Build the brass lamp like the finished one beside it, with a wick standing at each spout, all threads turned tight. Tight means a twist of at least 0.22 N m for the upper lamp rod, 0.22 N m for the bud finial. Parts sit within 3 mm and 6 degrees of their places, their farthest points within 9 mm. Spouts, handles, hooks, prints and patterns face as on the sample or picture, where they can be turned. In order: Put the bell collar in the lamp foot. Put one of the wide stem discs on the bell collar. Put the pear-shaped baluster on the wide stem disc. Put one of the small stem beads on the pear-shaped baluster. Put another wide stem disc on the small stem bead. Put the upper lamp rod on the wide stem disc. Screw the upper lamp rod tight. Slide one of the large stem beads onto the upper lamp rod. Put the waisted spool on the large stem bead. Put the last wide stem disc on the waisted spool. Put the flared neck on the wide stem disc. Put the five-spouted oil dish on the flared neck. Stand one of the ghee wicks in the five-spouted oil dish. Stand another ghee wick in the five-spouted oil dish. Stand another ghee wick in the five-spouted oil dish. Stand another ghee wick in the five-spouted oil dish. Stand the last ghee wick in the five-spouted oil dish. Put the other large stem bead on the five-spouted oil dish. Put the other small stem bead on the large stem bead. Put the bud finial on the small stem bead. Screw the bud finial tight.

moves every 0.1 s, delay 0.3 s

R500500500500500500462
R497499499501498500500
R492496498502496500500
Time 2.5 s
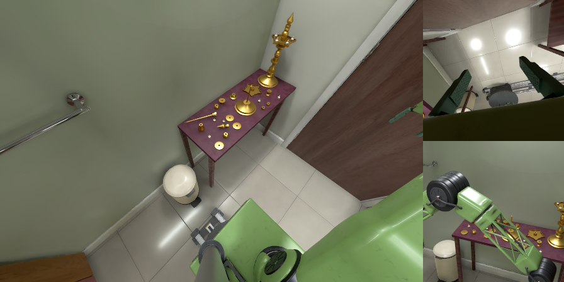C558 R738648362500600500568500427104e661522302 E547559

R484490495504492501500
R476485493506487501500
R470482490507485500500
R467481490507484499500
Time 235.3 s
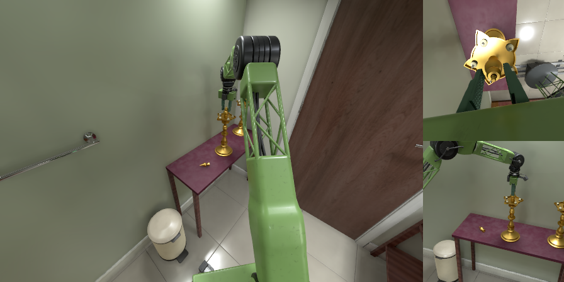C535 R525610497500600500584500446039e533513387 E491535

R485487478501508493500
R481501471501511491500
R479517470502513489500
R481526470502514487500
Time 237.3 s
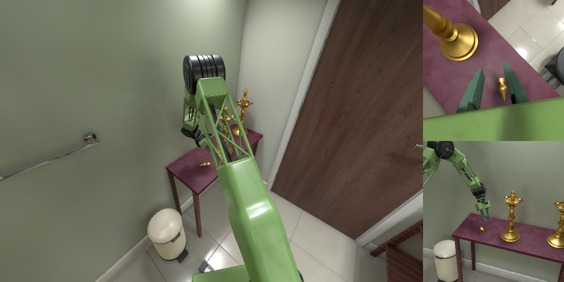C535 R500673459557582510530491405039e491527390 E491535

R497513496502500500500
R499505498
hold
hold
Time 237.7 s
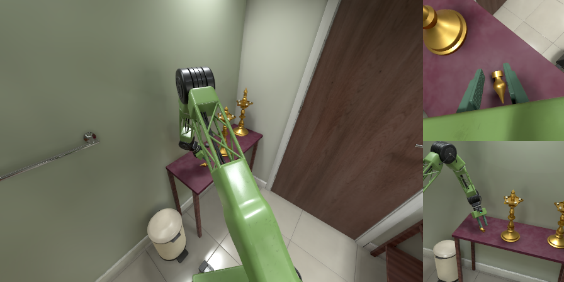C535 R496688455558580515526499403039e483537394 E491535

hold
R500505500
R500511500
R500518501
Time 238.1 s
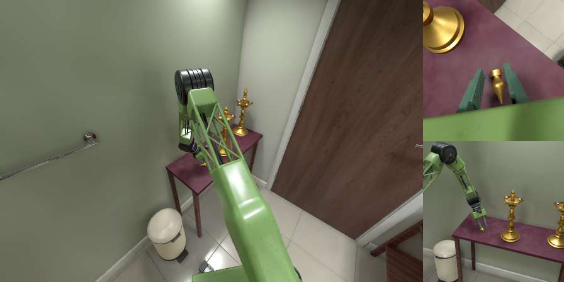C535 R496689454558580516526500403039e482537394 E491535

R500520501500501500500
R500517500
R500511500
R500506500
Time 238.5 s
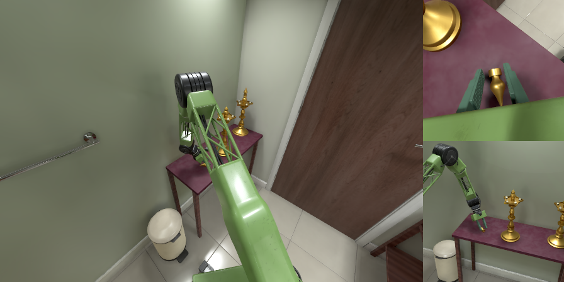C535 R496695454558580515526500403039e481541396 E491535

hold
hold
hold
hold
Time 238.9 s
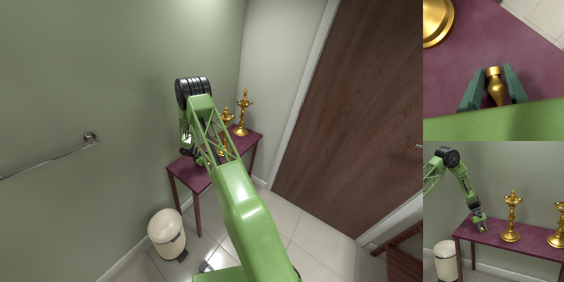C535 R496699454558580515525500403039e480545399 E491535

R500499500500500500461
hold
R500500500
hold
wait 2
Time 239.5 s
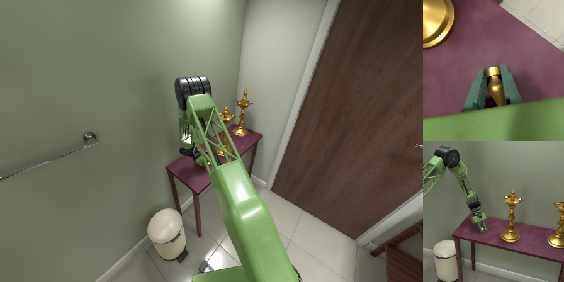C535 R496699454558580515525500403028e480545399 E491535

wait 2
R500493500
R500483501
R499468502499503500500
R498458504497505501500
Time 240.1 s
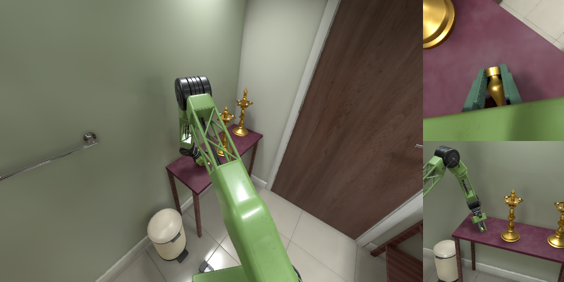C535 R496699454558580515525500403027e480545399 E491535

R497451506496507503500
R496450507495508505500
R495450508494508506500
R495450508493508508500
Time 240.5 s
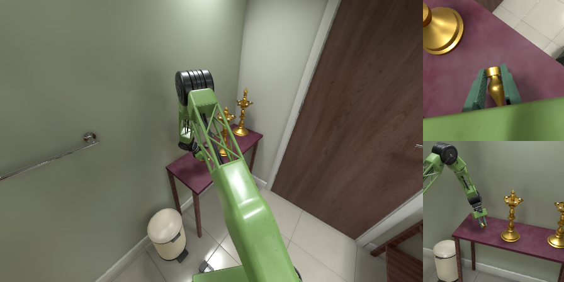C535 R495687455558580511522498402027e483537394 E491535

R495451508492507510500
R495451509492507512500
R497453510493506514500
R500455511493505516500
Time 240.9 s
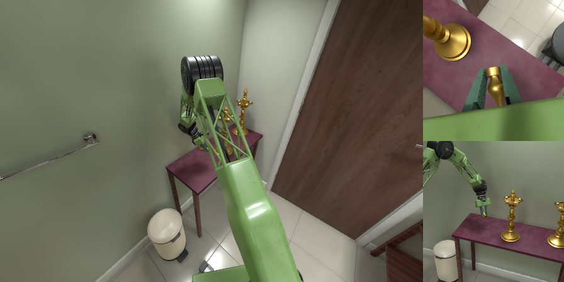C535 R493665458551586497510491401027e491525388 E491535

R502458512493504517500
R504462513493504517500
R506466514494503517500
R508468514495502517500
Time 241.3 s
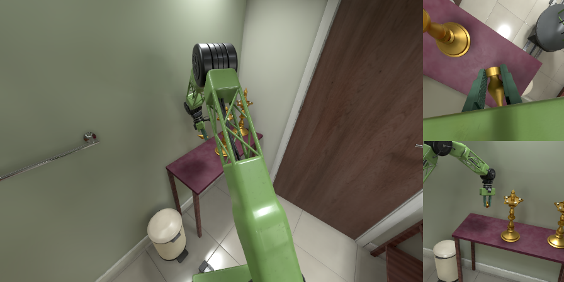C535 R492644463531593484504481402027e502517384 E491535

R510470515496502518500
R512472516496501518500
R515474517497500518500
R516476517498500518500
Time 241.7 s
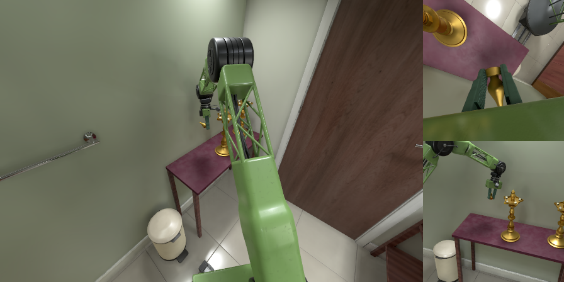C535 R494628468506596474506474404027e514514385 E491535

R517477518499500518500
R518478519500500518500
R519479519501500519500
R520480519502499519500
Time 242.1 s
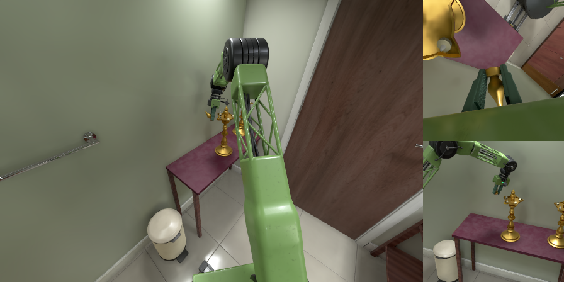C535 R500616476480593470513472405027e526515388 E491535

R521482519503499518500
R521482519504499517500
R521480519505498517500
R520482518505498517500
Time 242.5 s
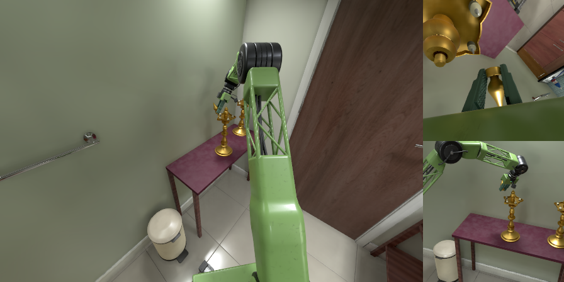C535 R508606484455585471521479405027e539518392 E491535

R517487515505499514500
R513491512504499511500
R507499507503499507500
R504508505502499504500
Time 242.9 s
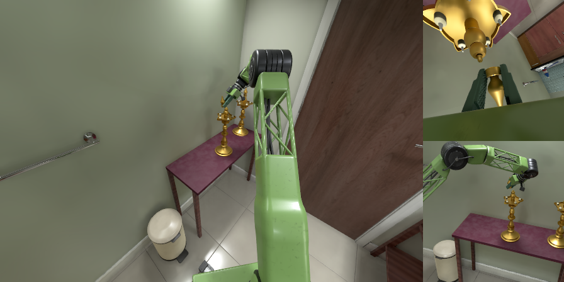C535 R517598492436572475528492404027e551524396 E491535

R501506501
R501502500
hold
hold
